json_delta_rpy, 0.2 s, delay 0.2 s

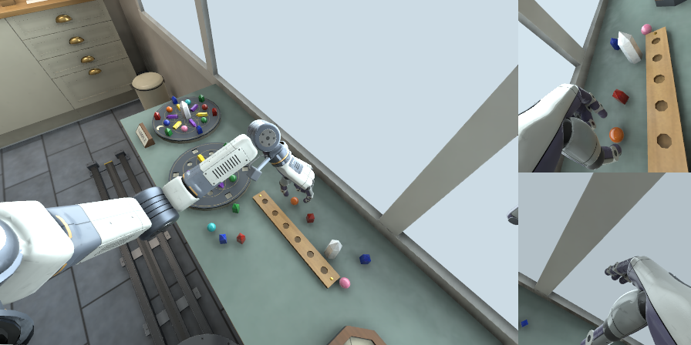R 641 -63 395, 0 0 -100, 100 0 0, 96, tips 15 -12 123, 21 106 124, 4 106 125, -13 107 122, -28 104 102. L 575 241 44, 3 -4 -100, -50 86 -5, 28, tips 15 -17 124, 15 -76 126, 6 -43 74, -10 -40 66, -21 -40 59. Camera 276 11 632, 35 49 -79, 81 -59 -1

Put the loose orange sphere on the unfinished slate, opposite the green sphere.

{"left": {"position": {"x": -0.8, "y": 0.4, "z": -11.8}, "grip": 0.21, "thumb": {"thumb_x": 0.0, "thumb_y": -2.5, "thumb_z": 0.0}, "index": {"index_x": 0.0, "index_y": 2.6, "index_z": 0.0}}}
